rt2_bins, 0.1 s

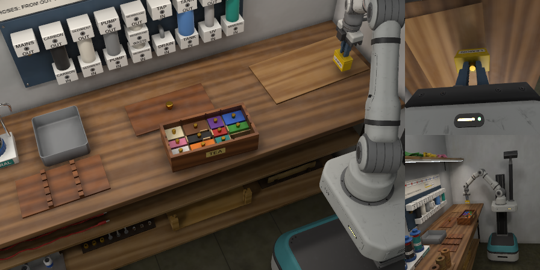R -179 -544 108, 1 0 -100, 2 100 0, 14. Base. Camera 822 657 1463, -20 -59 -78, -93 36 -3

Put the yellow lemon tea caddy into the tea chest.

0 133 130 144 128 128 132 240 128 128 128
